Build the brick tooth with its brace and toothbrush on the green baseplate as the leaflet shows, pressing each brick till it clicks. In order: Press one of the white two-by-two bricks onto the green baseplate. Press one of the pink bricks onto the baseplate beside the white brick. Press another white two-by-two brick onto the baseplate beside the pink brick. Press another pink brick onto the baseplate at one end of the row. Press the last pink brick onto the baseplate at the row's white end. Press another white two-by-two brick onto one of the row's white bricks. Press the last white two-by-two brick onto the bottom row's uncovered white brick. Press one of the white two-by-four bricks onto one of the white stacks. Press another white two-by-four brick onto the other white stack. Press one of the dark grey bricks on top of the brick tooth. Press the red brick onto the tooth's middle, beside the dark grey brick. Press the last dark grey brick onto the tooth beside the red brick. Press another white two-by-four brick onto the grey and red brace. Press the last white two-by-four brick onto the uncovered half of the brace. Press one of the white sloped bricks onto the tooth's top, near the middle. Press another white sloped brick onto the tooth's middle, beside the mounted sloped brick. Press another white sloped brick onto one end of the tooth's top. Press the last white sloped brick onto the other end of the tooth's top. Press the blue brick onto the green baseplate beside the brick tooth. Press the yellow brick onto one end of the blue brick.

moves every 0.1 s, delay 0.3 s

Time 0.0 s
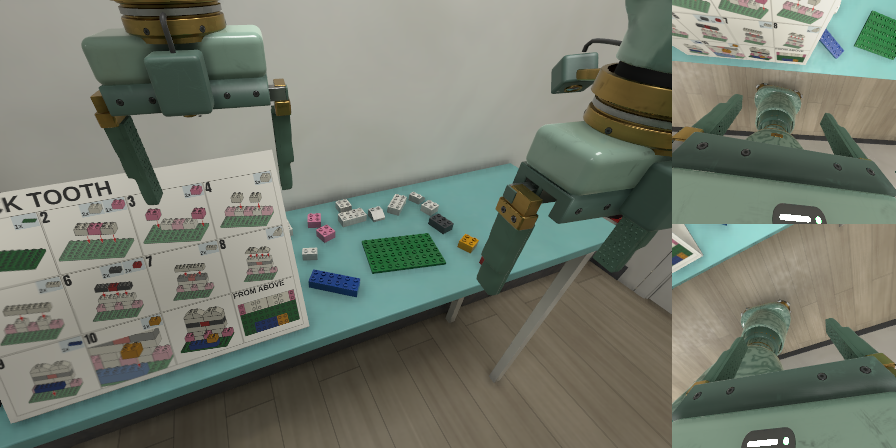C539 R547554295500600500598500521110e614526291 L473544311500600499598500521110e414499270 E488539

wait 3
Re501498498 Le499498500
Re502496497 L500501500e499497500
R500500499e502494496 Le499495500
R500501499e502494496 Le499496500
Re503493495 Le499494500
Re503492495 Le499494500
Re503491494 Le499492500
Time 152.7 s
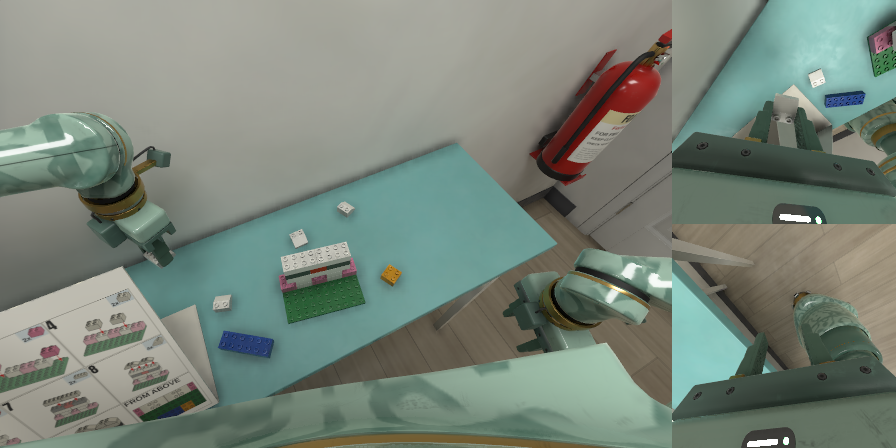C557 R579642282500600501512501401048e635546260 L433618307492599490581501441031e380545272 E491557

L563508506500523500500
L561508505500523500500
L556508503501521499500
L549507502501518499500
L540507500500514499500
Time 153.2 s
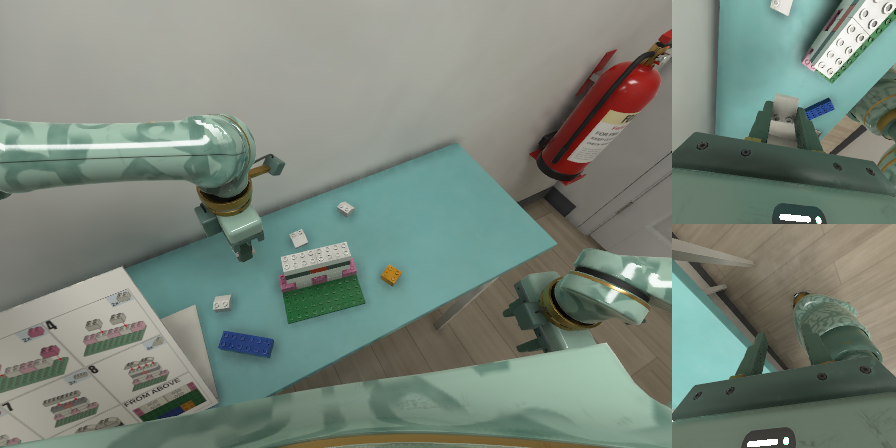C557 R579642282500600501512501401048e635546260 L466621311488599493549500413031e405549291 E491557

L531507500500511499500
L520506501501507499500
L512505500501504500500
L505503499500502500500
hold
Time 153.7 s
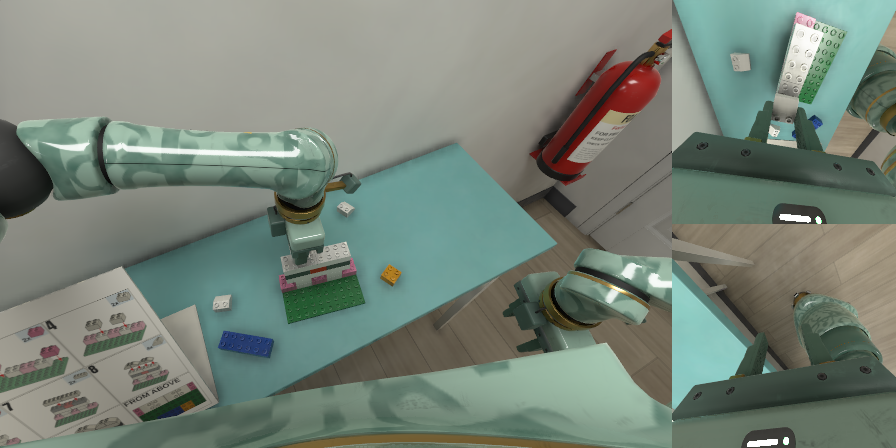C557 R579642282500600501512501401048e635546260 L485625312488599497527500404031e423554297 E491557

hold
hold
L499502500
L499505500
L499505500
L499505500
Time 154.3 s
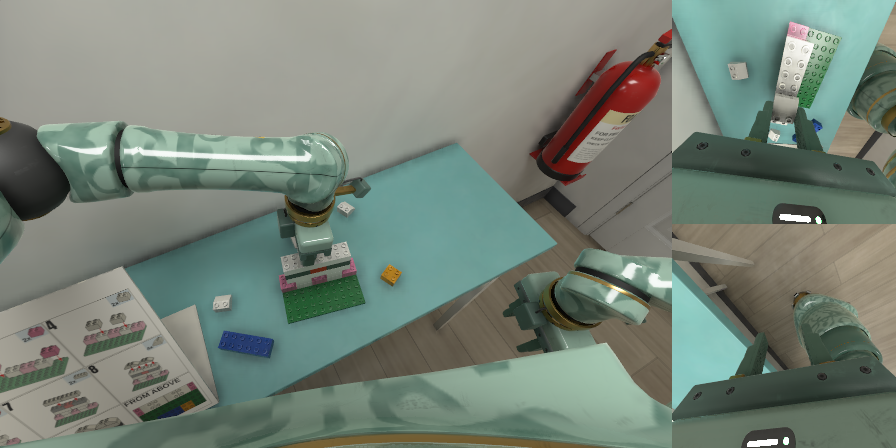C557 R579642282500600501512501401048e635546260 L486626311488599497525500403031e424555297 E491557

L499508500
L500512500
L500511500
hold
L499505500
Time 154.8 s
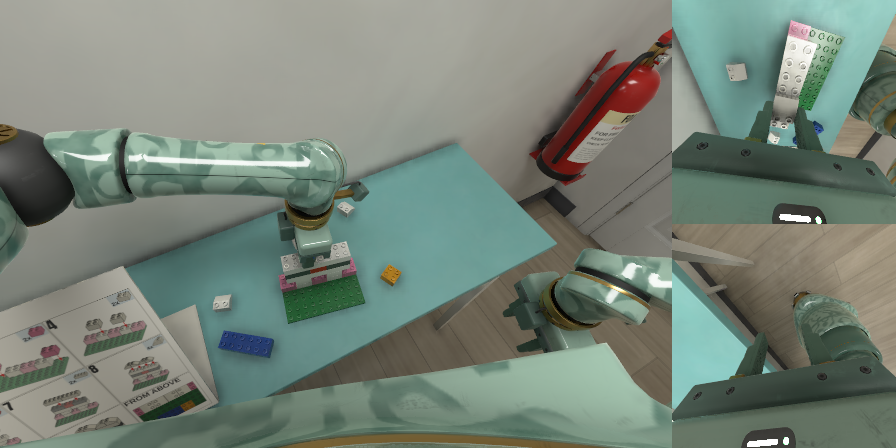C557 R579642282500600501512501401048e635546261 L486629312488599497525500403031e424557297 E491557

L499502500
L500501500
hold
hold
L500501500500500500518
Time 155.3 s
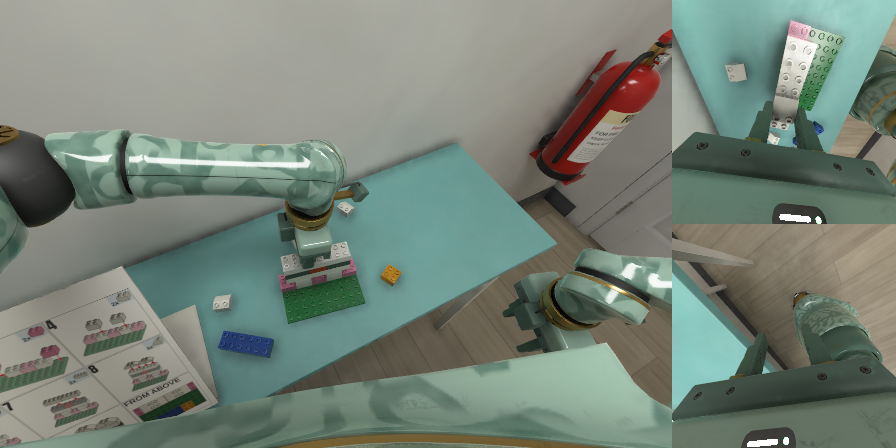C557 R579641282500600501512501401048e635546260 L486629312489599497525500403031e424557297 E491557

hold
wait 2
L499497499
L499484499
L497470498
L485461492501500499500
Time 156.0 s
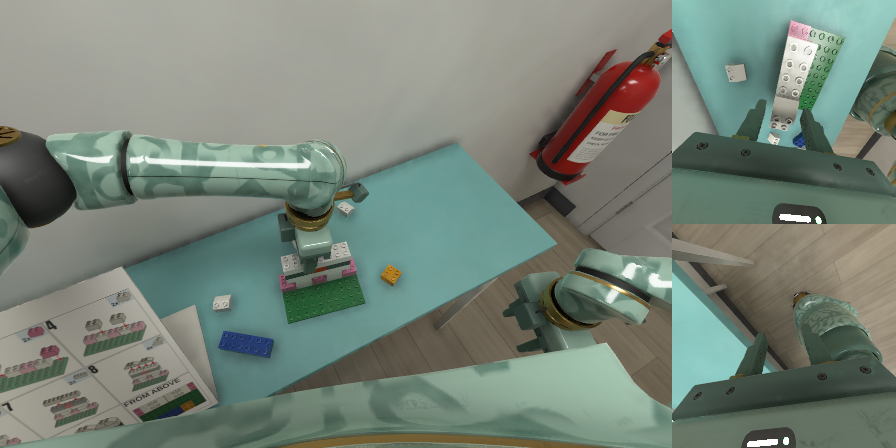C557 R579641282500600501512501401048e635546260 L486629312489599497525500403049e424557297 E491557

L470458485501500497500
L460458480501500497500e449475485
L458461478500500497500e450476480
L457461478500500497500
L458461479500500497500
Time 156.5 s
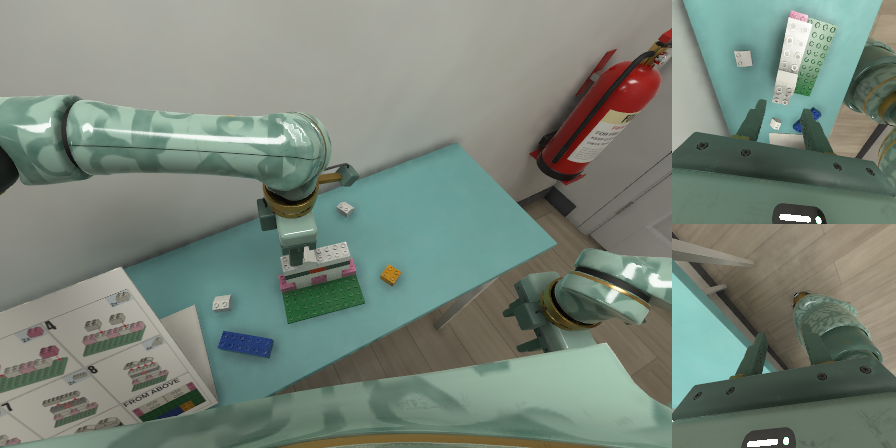C557 R579642282499600501512501401048e635546260 L478612308492600499525501403049e410544294 E491557

L458460478500500497500
L459462479500500497500
L466469482
L476479487499500499500
L487489493
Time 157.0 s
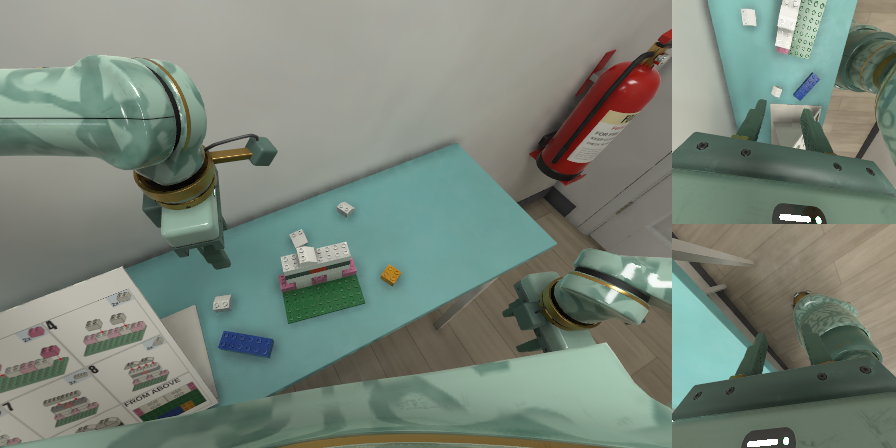C557 R579642282499600501512501401048e635546260 L456592297498600501525501403049e385531277 E491557

L495496498
hold
L500500500500500500500
hold
hold
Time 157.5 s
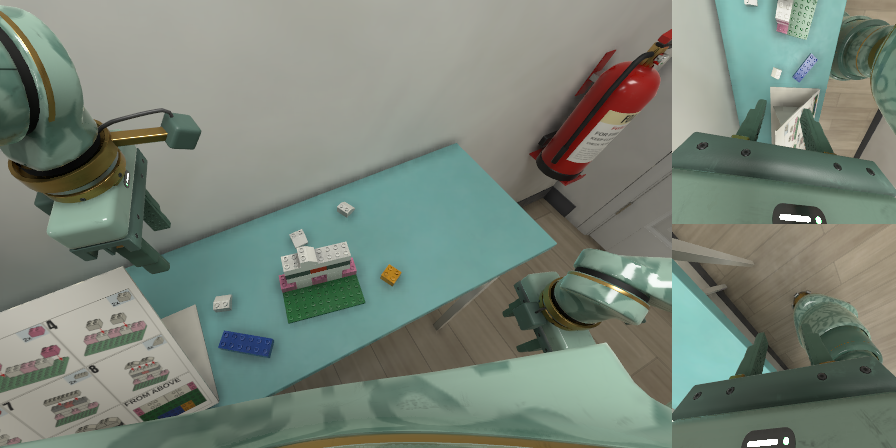C557 R579642282500600501512501401048e635546260 L447584292500600500525500403049e379528270 E491557

B500500502
B497503510
B493508526
B488513544
B485516557
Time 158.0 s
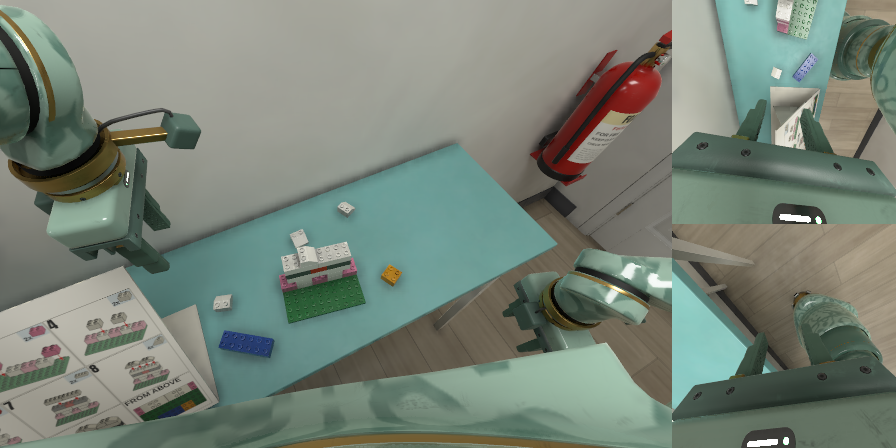C557 R579642282499600500512501401048e634546260 L447584292500600500525500403049e378528270 E491557

L498499498 B483518563
B482518564
B484516559
B488513546
B492508529
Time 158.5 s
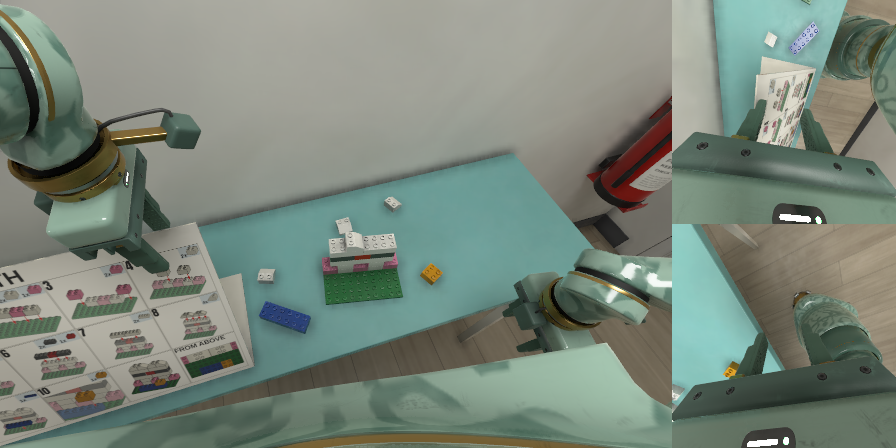C557 R579642282500600500512501401048e635546260 L447584292500600500525500403049e379528270 E491557

hold
hold
hold
hold
hold
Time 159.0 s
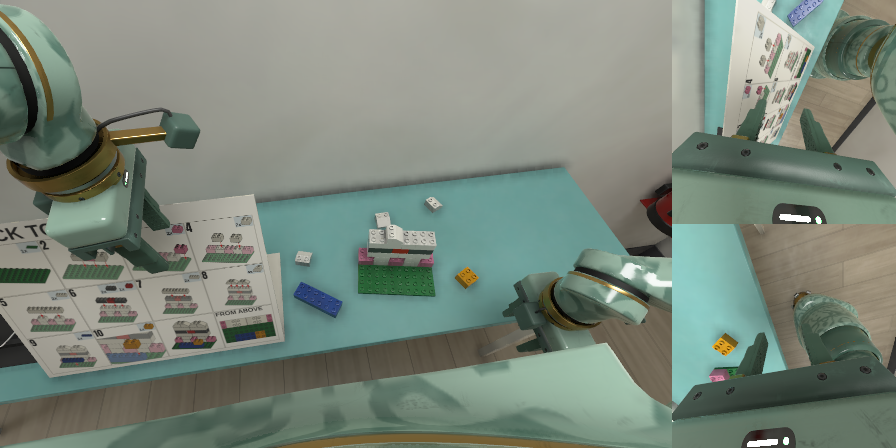C557 R579642282500600501512501401048e635546260 L447584292500600500525500403049e378528270 E491557

hold
hold
R492491510500506501500
R483483521500514501500
R473478533500522502500
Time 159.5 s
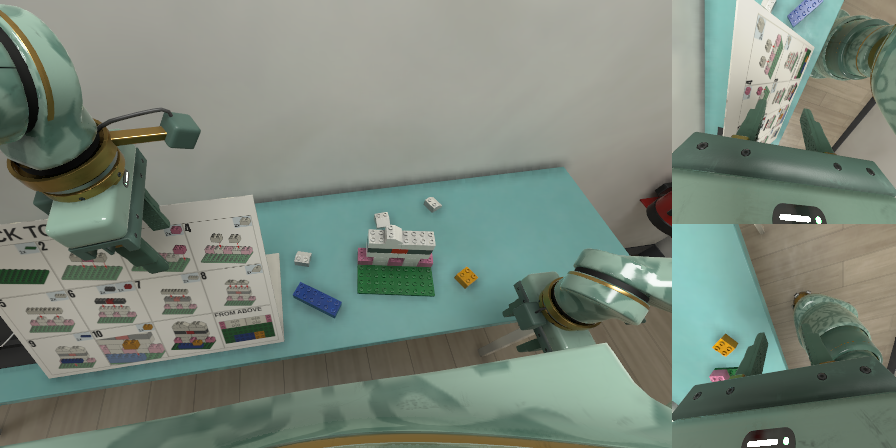C557 R579642282500600501512501401048e635546260 L447584292500600500525500403049e378528270 E491557

R467477542500527502500
R464477547500530502500
R463479548500530503500
R462480547501530503500
R463481547502530502500
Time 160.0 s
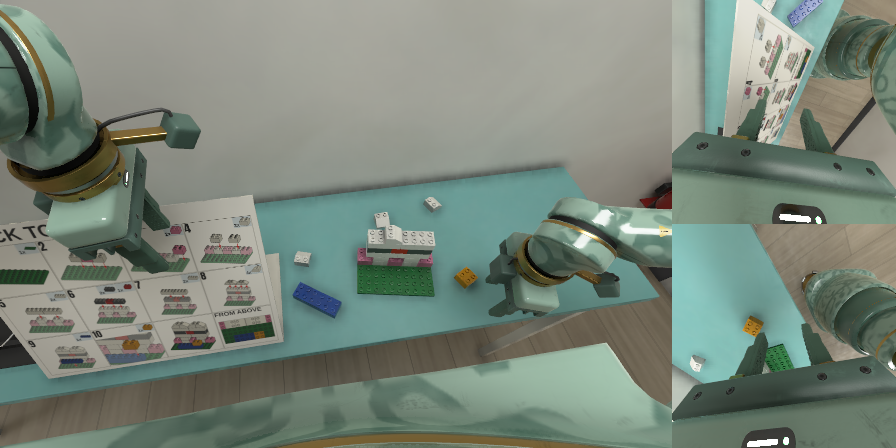C557 R566631300497600501472500404048e629550273 L447584292500600500525500403049e378528270 E491557

R462481549502531502500e469506539
R463484548502531502500
R463491548502531502500
R464502546502530502500
R470523540502525501500
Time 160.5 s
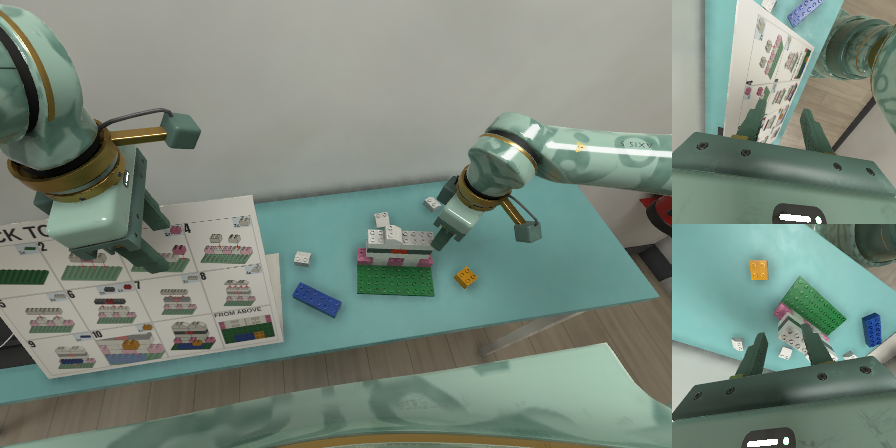C557 R546622325495600506425500433048e614555294 L447584292500600500525500403049e379528270 E491557

R477542532503520501500
R482549525503516501500
R485545520502513500500
R489535515502509500500
R494525509502505500500
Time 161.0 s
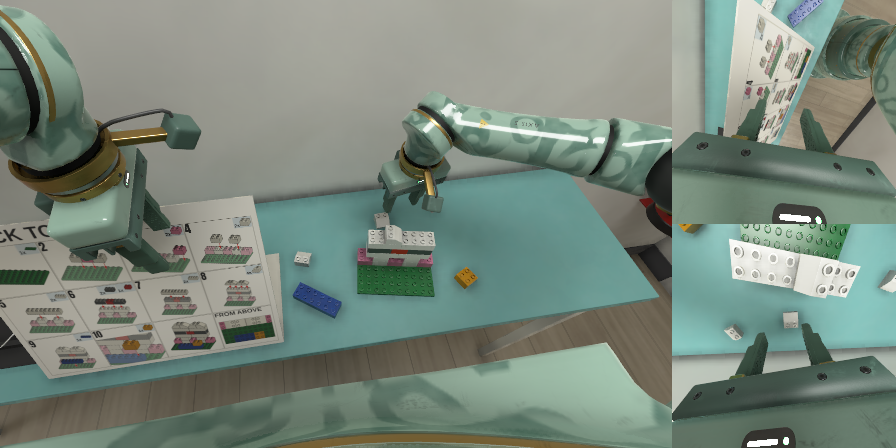C557 R531635345496599510404499471048e595566304 L447584292500600500525500403049e379528270 E491557

R499513504502502500500
hold
hold
hold
R500509500500500500500
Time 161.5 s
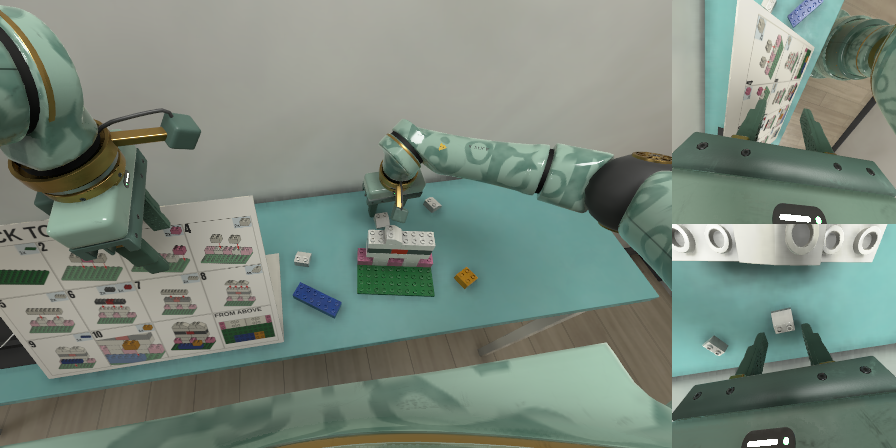C557 R528646350497599512402500481048e587573305 L447584292500600500525500403049e378528270 E491557

R500517500500501500500
R500519499
R500515499
R500510500500500500500
R500505500500500500460
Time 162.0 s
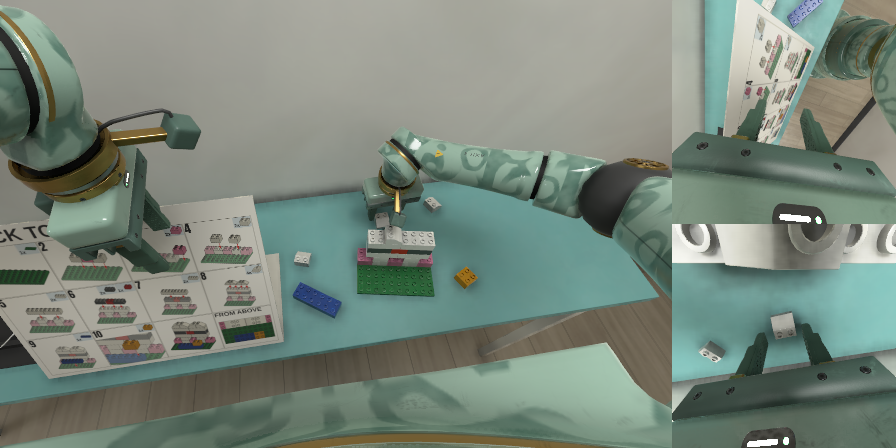C557 R528652350498599512402500481048e586575304 L447584292500600500525500403049e379528270 E491557

R500502499500500500460
R501501499500500500463
hold
R501498499500501500500
R501486498500504500500
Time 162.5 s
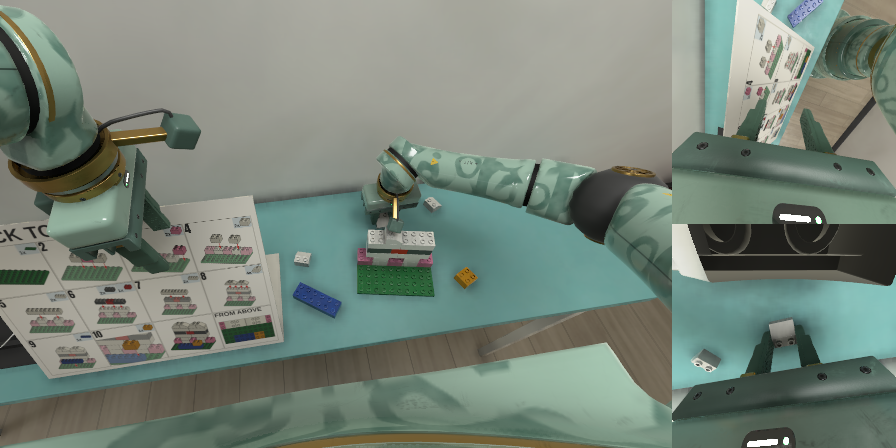C557 R528655350497599512402500481030e585577303 L447584292500600500525500403049e379528270 E491557

R502470495500509500500
R504458489500521500500
R506453484499531500500
R507453482499536500500e514477505
R507456481499537500500e512476506
R507458480499538500500e510475506
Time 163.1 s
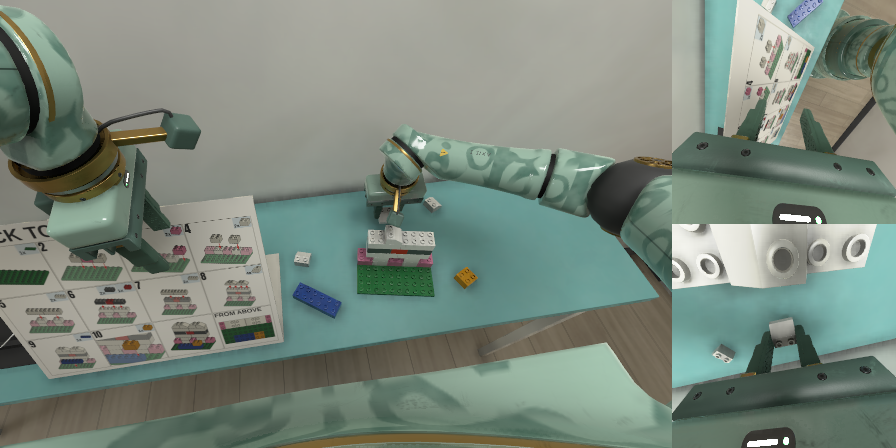C557 R529642346500599513400499503030e591571304 L447584292500600500525500403049e379528270 E491557

R507461480498539500500e508480504
R507476480498538499500e505486503
R507491480499537499500e504494500
R506499481499537500500e504497499
R506501481499536500500e504498498
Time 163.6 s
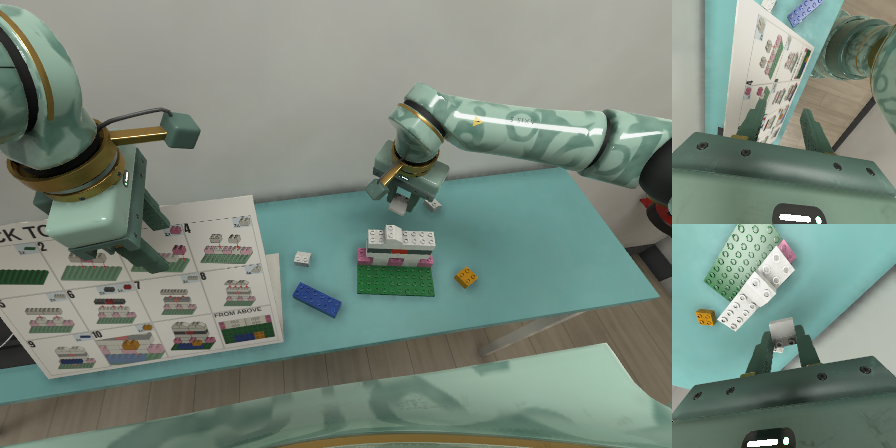C557 R533620337507599510424499565030e597560306 L447584292500600500525500403049e379528270 E491557

R506502483499532500500
R505502484500529500500
R504503487500524500500e503504497
R503503490500518500500e503499499
R502503493499512500500e502499499
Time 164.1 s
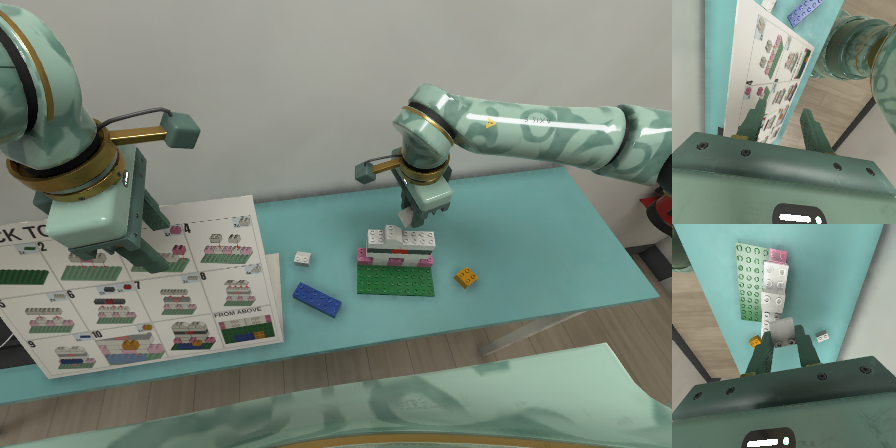C557 R536620327511599503477500597030e599561304 L447584292500600500525500403049e379528270 E491557

R501502496499508500500
hold
R500501499500501500500
hold
hold
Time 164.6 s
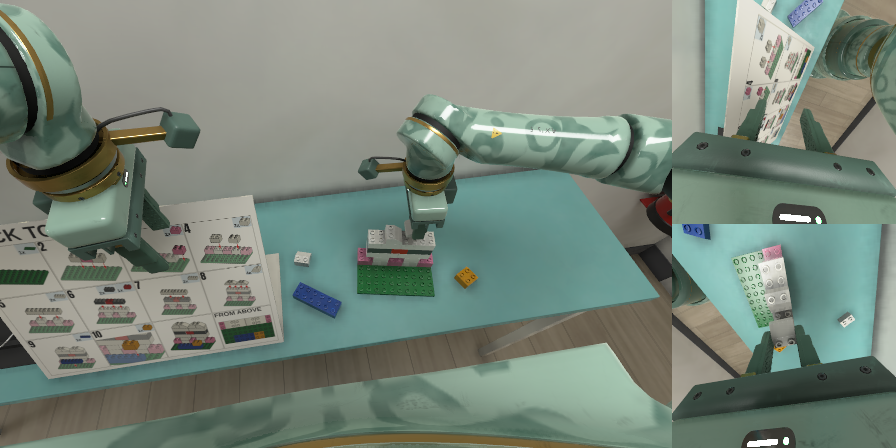C557 R537622323512599499503500600030e600561303 L447584292500600500525500403049e378528270 E491557

hold
hold
R500499499
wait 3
R500502501
R500506502500501500500
R500510501
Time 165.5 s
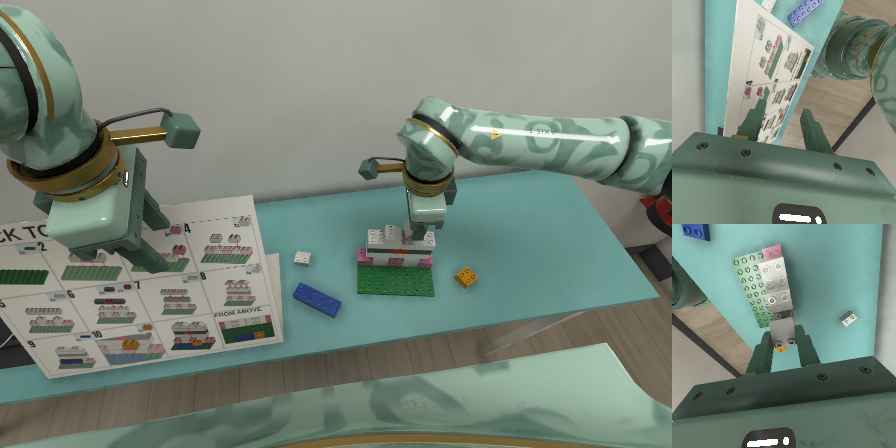C557 R537622323512599500503500600030e600561303 L447584292500600500525500403049e379528270 E491557

R500511500
R500510500
R499508500
R499506500
R500504500
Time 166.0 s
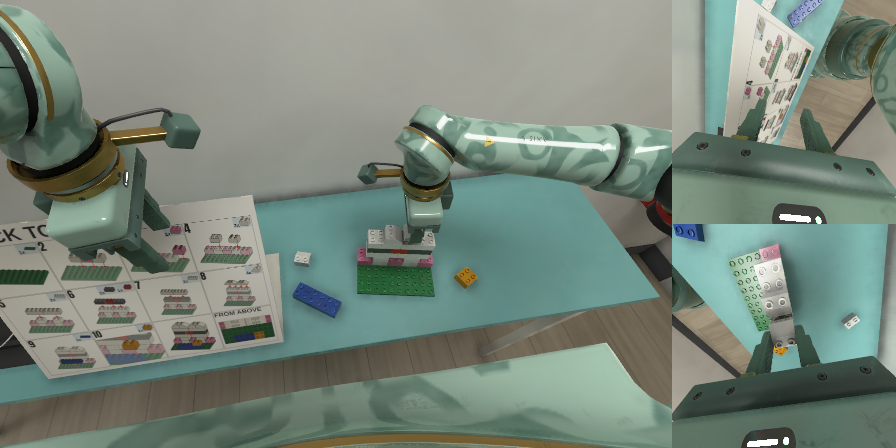C557 R537626324512599499504500600030e599564303 L447584292500600500525500403049e378528270 E491557

R500508499
R500512499
R500511499
hold
R500506499
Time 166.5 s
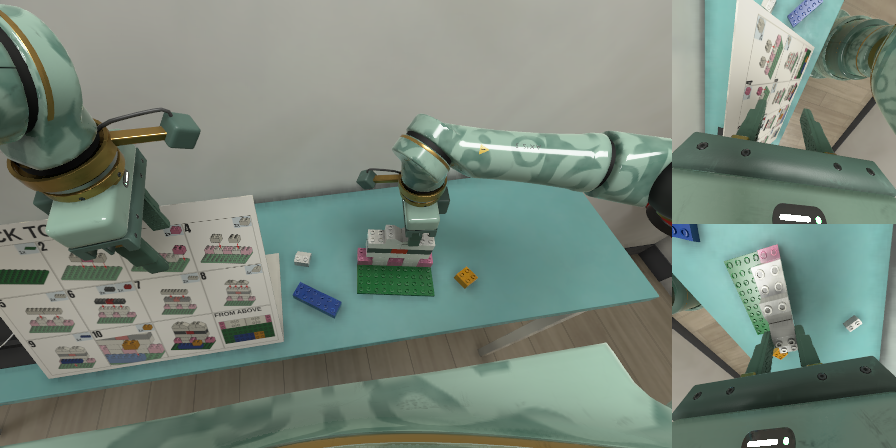C557 R537629324512599500504499600030e598565303 L447584292500600500525500403049e378528270 E491557

R500502499
hold
hold
hold
R500502499499500501518
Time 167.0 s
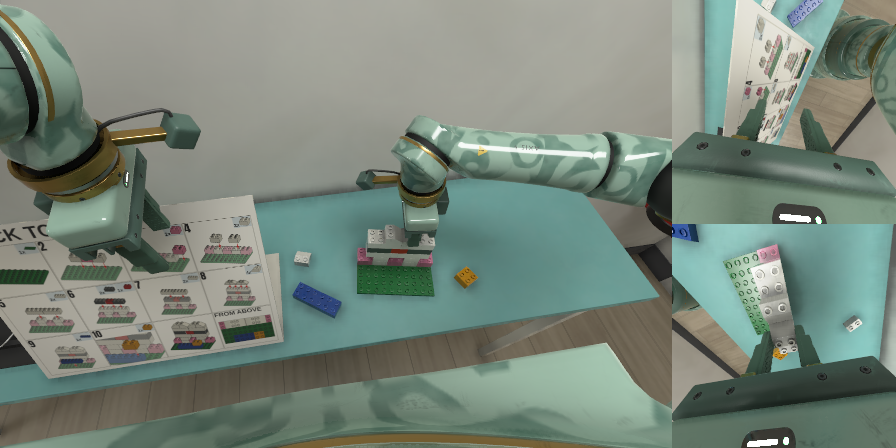C557 R537629324512599500504500600030e598565303 L447584292500600500525500403049e378528270 E491557

hold
hold
hold
R500492499
R500479499
R492475500500493501500
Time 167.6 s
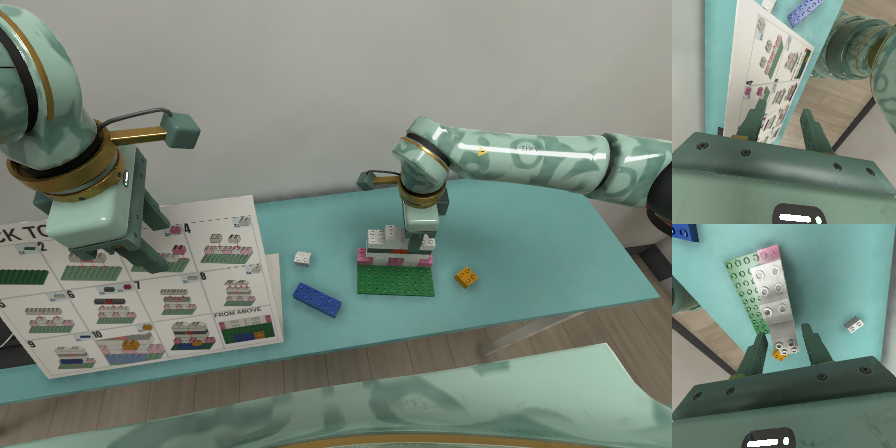C557 R537630324512599499504500600048e599565302 L447584292500600500525500403049e378528270 E491557

R477482501500482503500
R465491500500474504500
R461496500500471504500
R460499500499470504500
R461502499498470505500
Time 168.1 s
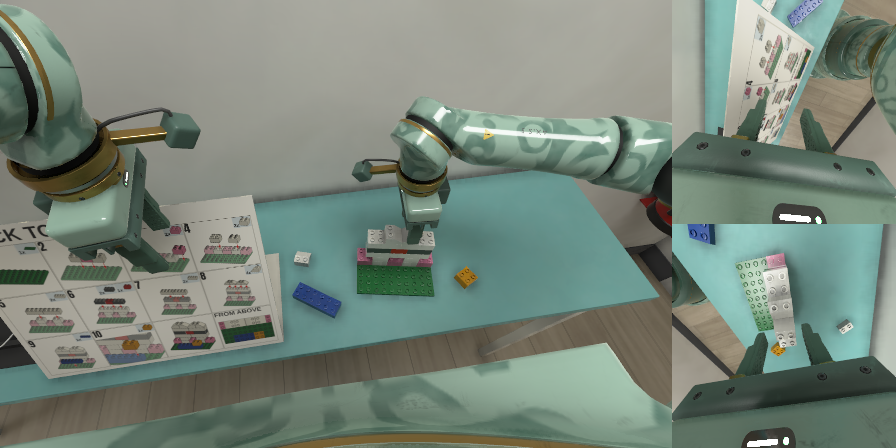C557 R531621324509600501488500599048e594561306 L447584292500600500525500403049e378528270 E491557

R461507499498471505500
R461514499497471504500
R461520499497471504500
R461523498497471504500
R462525498496471504500
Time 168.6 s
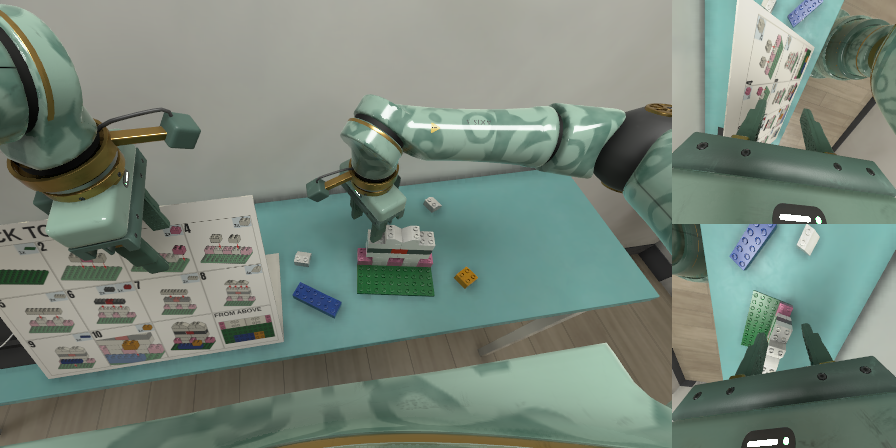C557 R512622324501600501443500582048e582562311 L447584292500600500525500403049e379528270 E491557

R462527498496470503500
R465528498497473502500
R468528498497476502500
R477525499498482502500
R489520500499491501500
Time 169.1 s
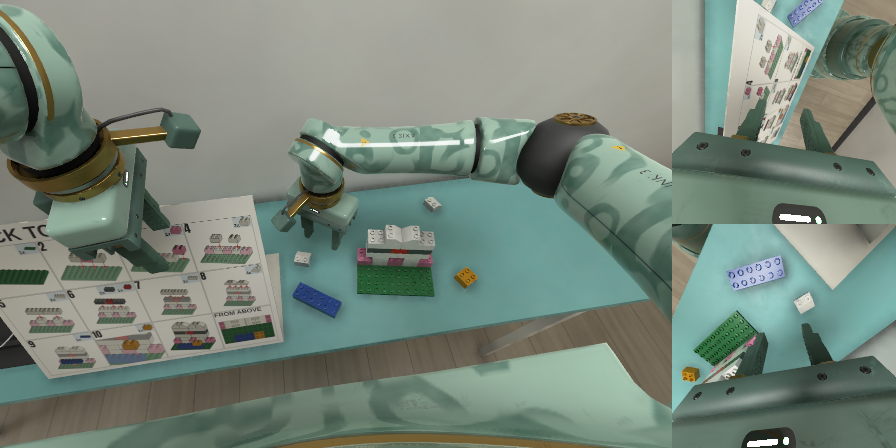C557 R490636323498600492407501536048e558568313 L447584292500600500525500403049e379528270 E491557

R497514500500497501500
hold
hold
hold
R501505502
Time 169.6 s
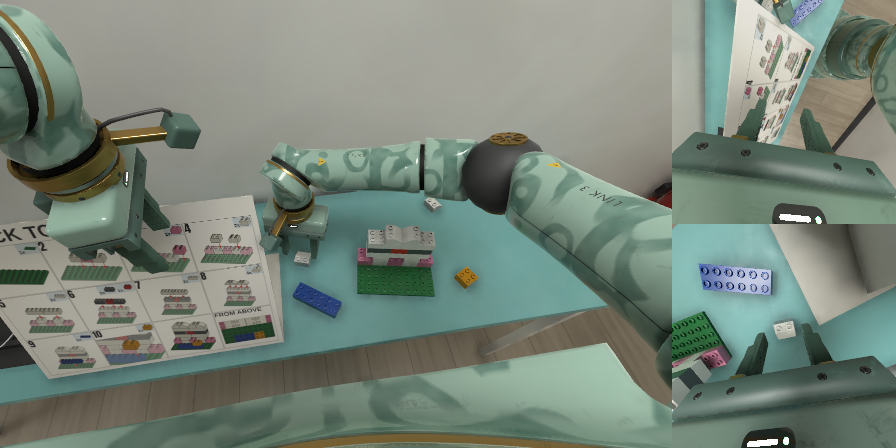C557 R482646323498599488401500515048e550571310 L447584292500600500525500403049e379528270 E491557

R502511504500501500500
R502516503
R501518501
R500514500
R500508500500500500460
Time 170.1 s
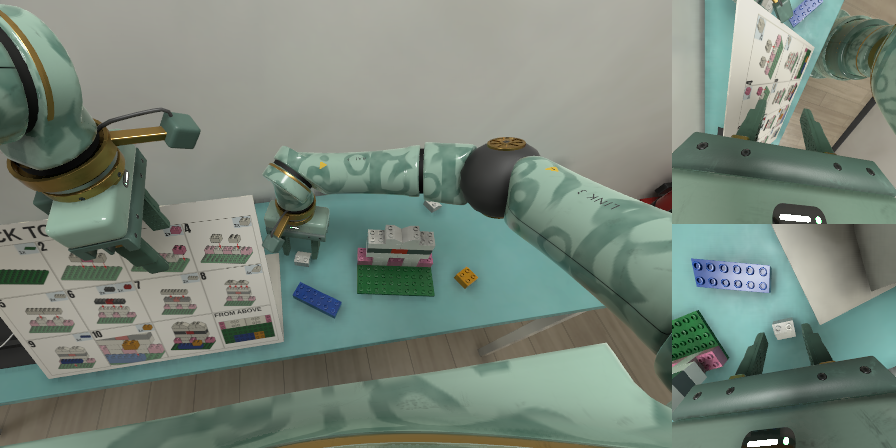C557 R483650324498599488401500516048e549573309 L447584292500600500525500403049e379528270 E491557

R500503500500500500460
R500500500500500500460
hold
hold
R500500499
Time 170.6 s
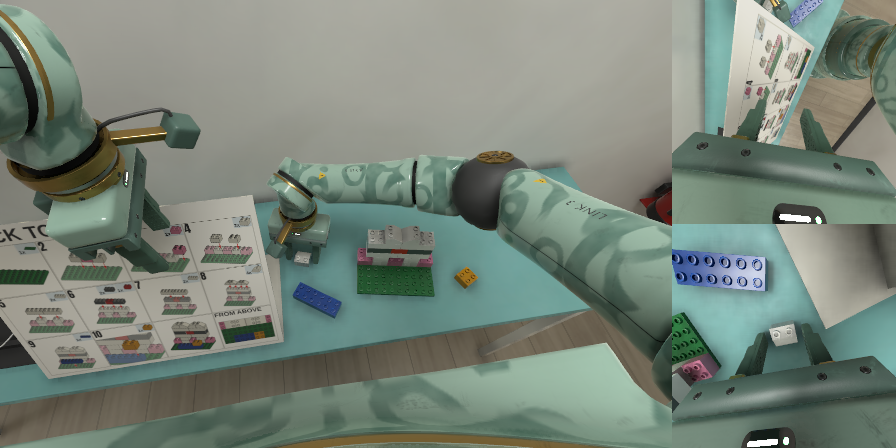C557 R483655324498599488401500516048e547575308 L447584292500600500525500403049e379528270 E491557

R500500499500500500466
hold
R500497500
R501484500
R502467500500499500500
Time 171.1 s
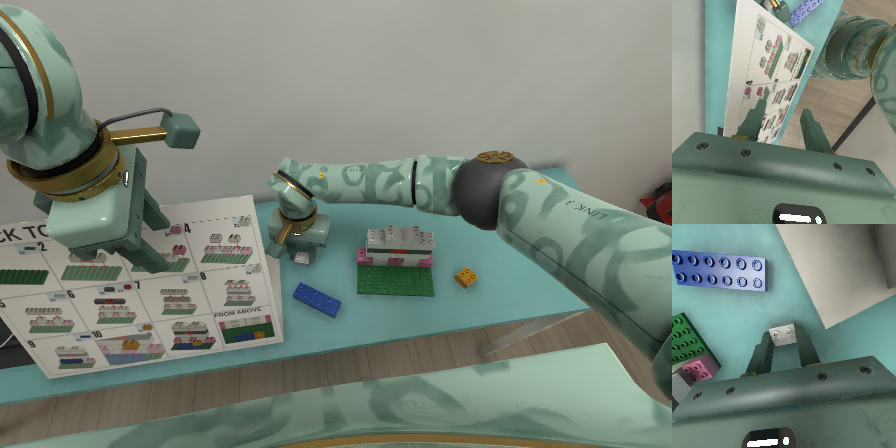C557 R483655324498599488401500516030e547575308 L447584292500600500525500403049e379528270 E491557

R503451499500497500500
R503440499500496499500
R504435499500495499500
R505436499499494499500
R508444498499491499500
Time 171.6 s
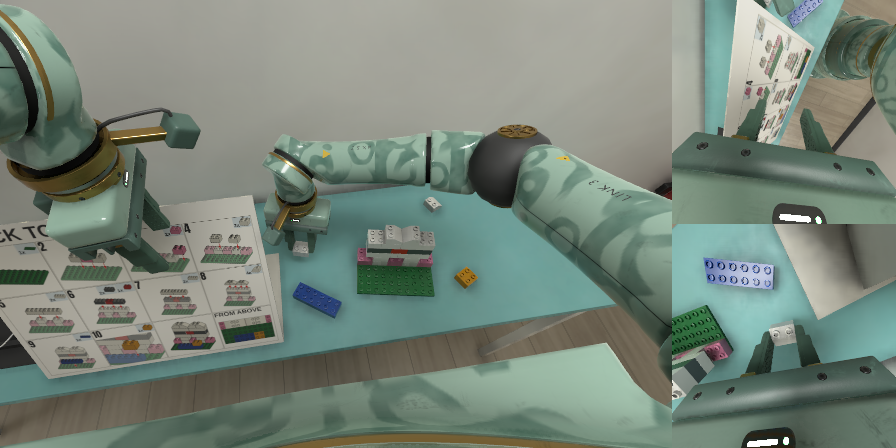C557 R483636324498599489401499513030e553565313 L447584292500600500525500403049e378528270 E491557

R512455498499486500500
R519476499499475500500
R527495500499467499500
R530506500500462499500
R531507500500461500500
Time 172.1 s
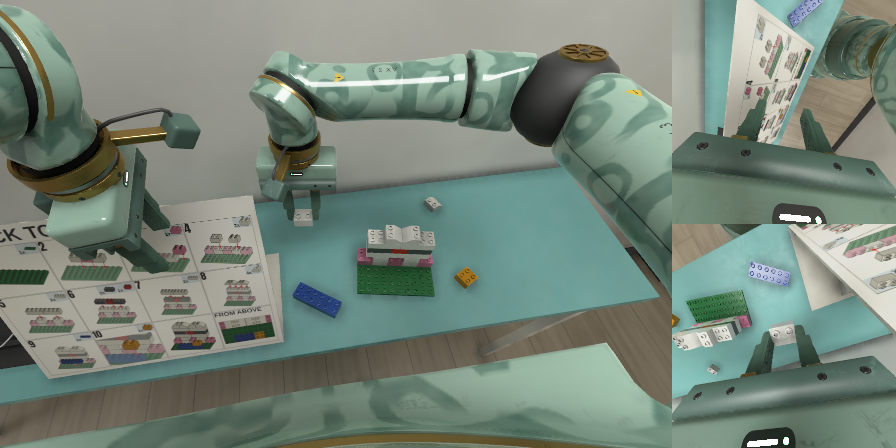C557 R489611324501599489401500489030e559548318 L447584292500600500525500403049e379528270 E491557

R531508499500461500500
R531508500500462500500
R530509500500462499500
R529508500500463499500
R527508500500466500500
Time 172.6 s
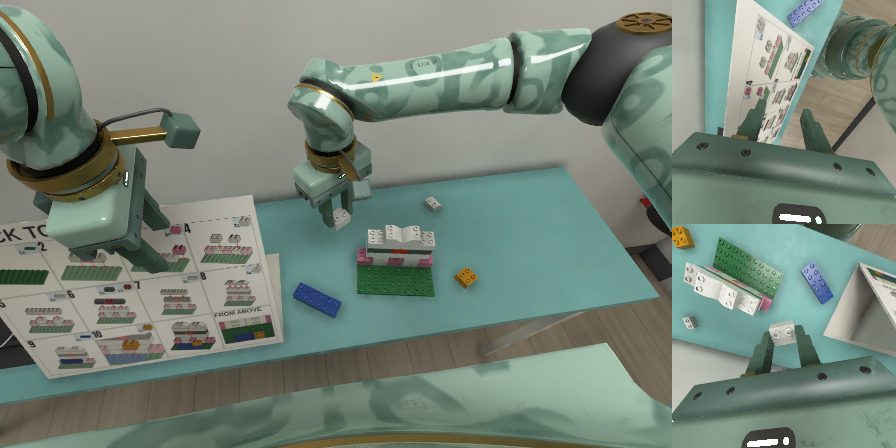C557 R505615324508599492431500428030e569543318 L447584292500600500525500403049e378528270 E491557

R523508500500470500500
R519508500500475499500
R515507500500481499500
R510506500500487500500
R506505500500492500500
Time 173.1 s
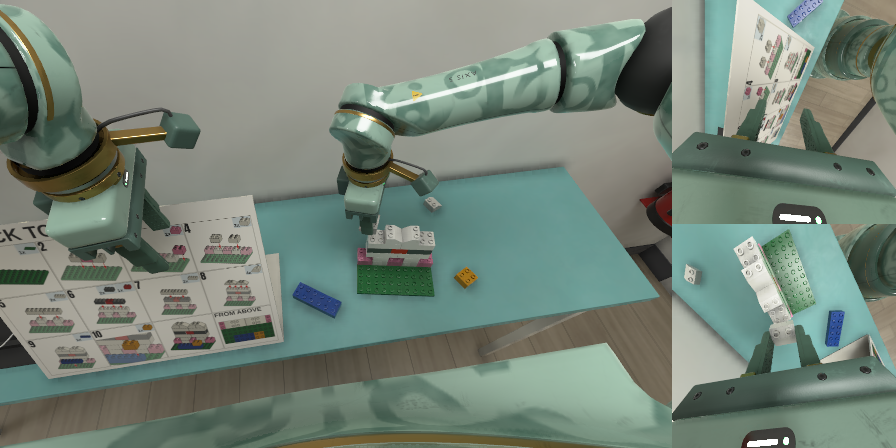C557 R518619324512599498482501402030e578539317 L447584292500600500525500403049e378528270 E491557

R503503500
R501501500500499500500
hold
hold
R499502500
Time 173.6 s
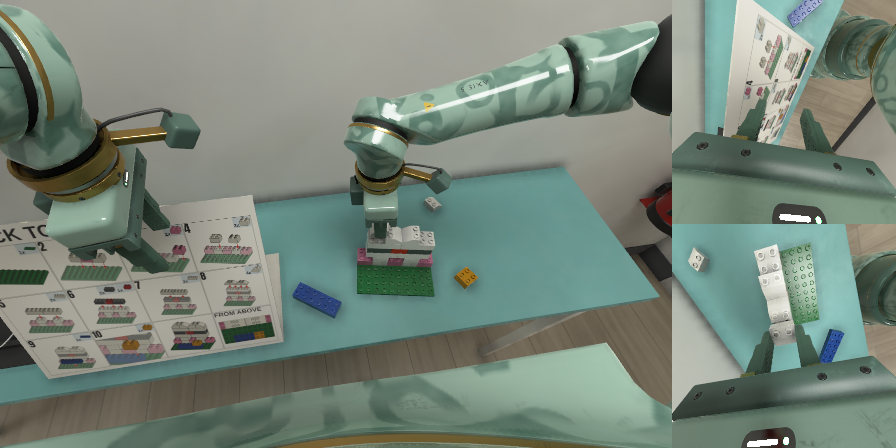C557 R521622324512599500496500400030e580539316 L447584292500600500525500403049e379528270 E491557

R498504500
R498508500
R500511500
R501510499
R501508499
R500506500
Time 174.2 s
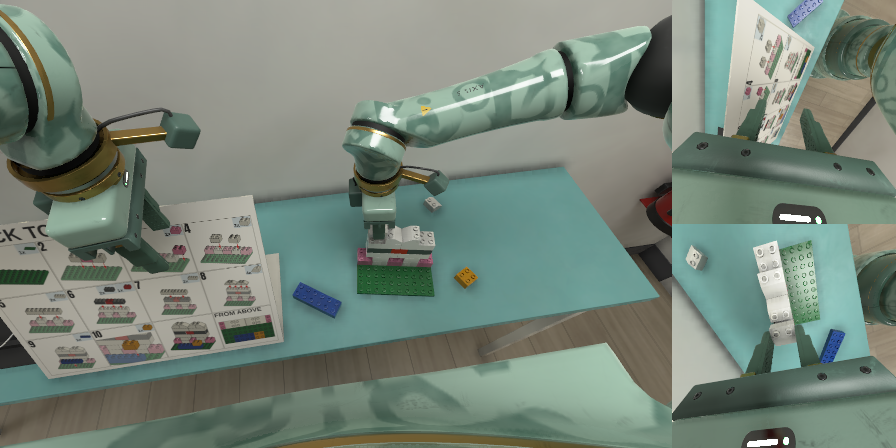C557 R520624324512599500496500400030e579542316 L447584292500600500525500403049e379528270 E491557

R500505500
R500508500
R500511499
R501510499
hold
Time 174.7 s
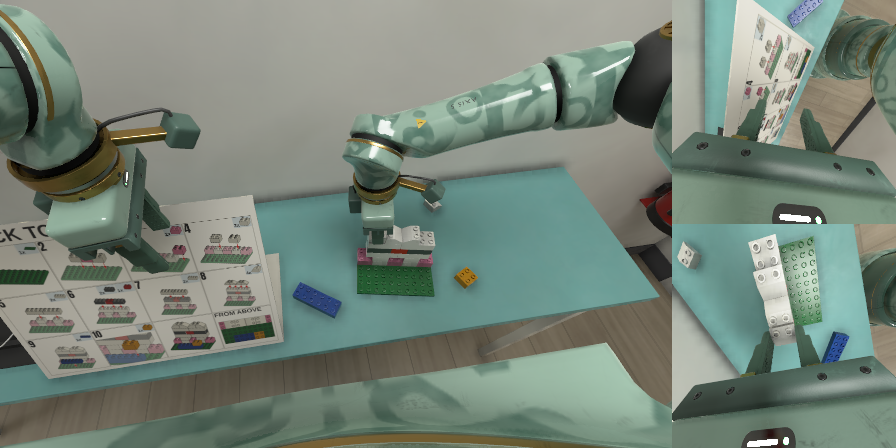C557 R520628324512599500496500400030e579543316 L447584292500600500525500403049e379528270 E491557

R501505500
R501501499e502504499
hold
hold
hold
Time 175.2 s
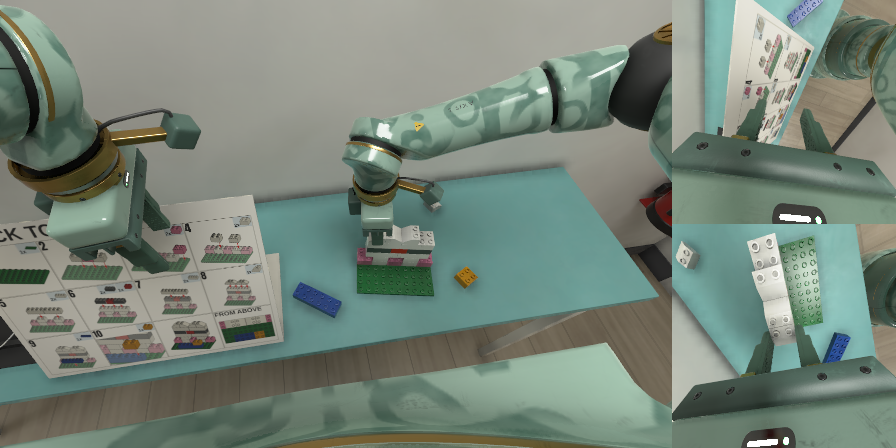C557 R520629325512599500496500400030e578544317 L447584292500600500525500403049e379528270 E491557

R500501500500500500518
hold
hold
R500499499
R501492499
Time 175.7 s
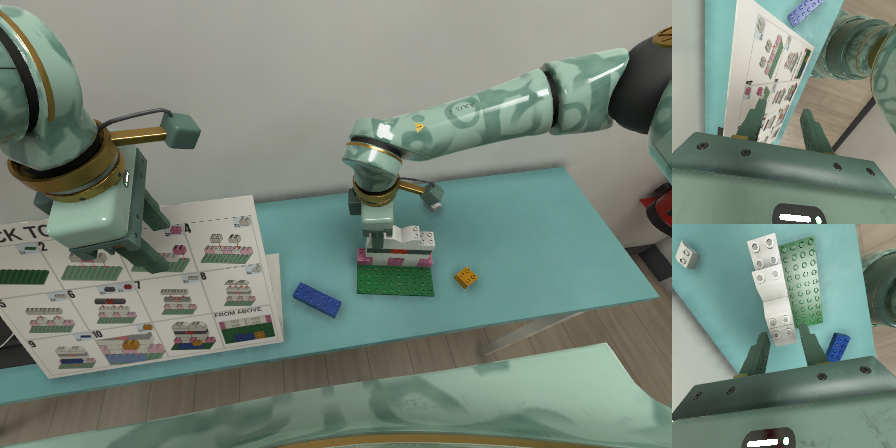C557 R520629324512599500496500400048e579545316 L447584292500600500525500403049e379528270 E491557

R502479501500499500500
R511474510500495501500
R527481525500487503500
R539493536500482503500
R543502540499481504500
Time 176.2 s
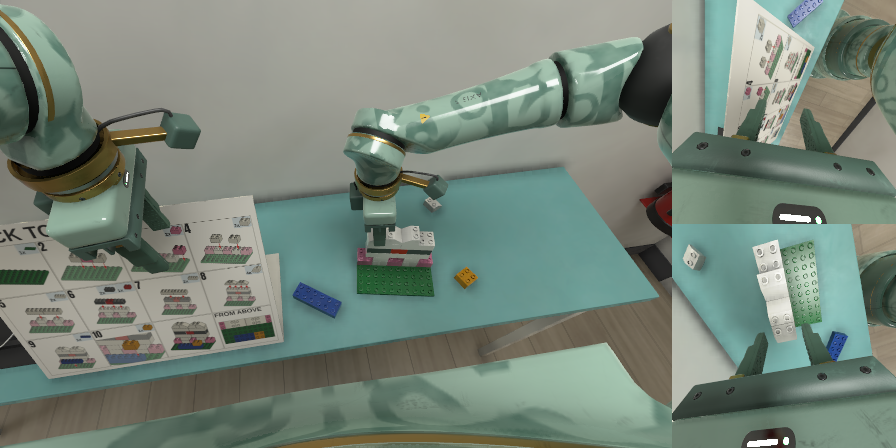C557 R522623326512599500499501400048e582540316 L447584292500600500525500403049e379528270 E491557

R541512538499482503500
R538523536499483503500
R536532533499483503500
R535536532499484503500
R533535530500485503500
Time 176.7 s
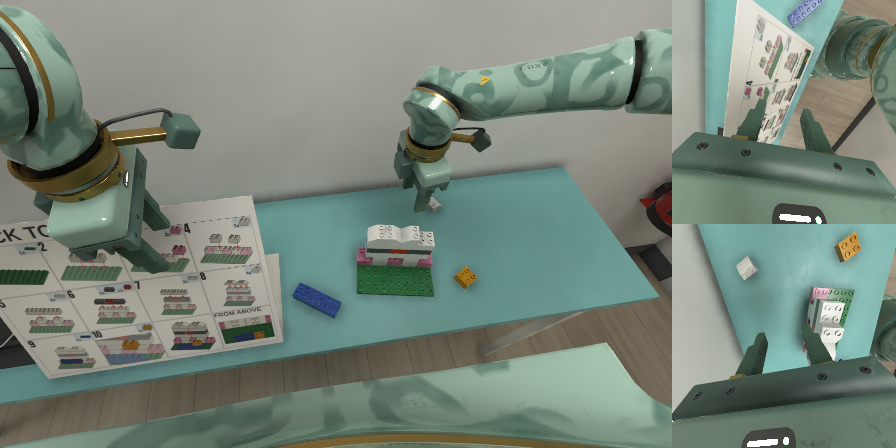C557 R541624343506600502527500404048e594538311 L447584292500600500525500403049e378528270 E491557

R528533526500487502500
R522528520500490501500
R513521512500493501500
R506514506
hold
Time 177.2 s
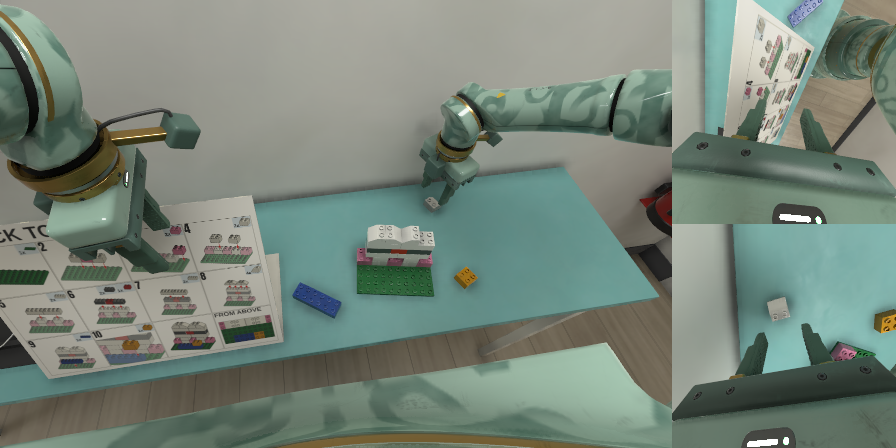C557 R558642359501600500552500414048e595549309 L447584292500600500525500403049e378528270 E491557

hold
hold
hold
R499507499
R498515499
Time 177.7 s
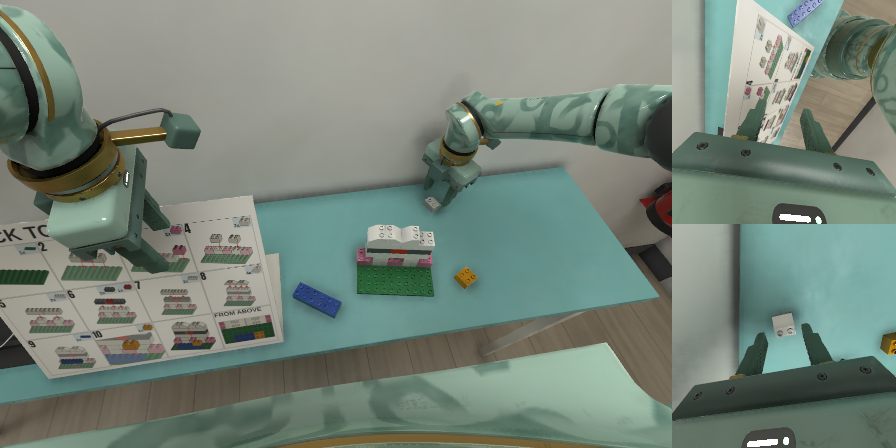C557 R560647361500600500555500417048e593553310 L447584292500600500525500403049e379528270 E491557

R498517499
R499515499
R500510499
R500506499
hold
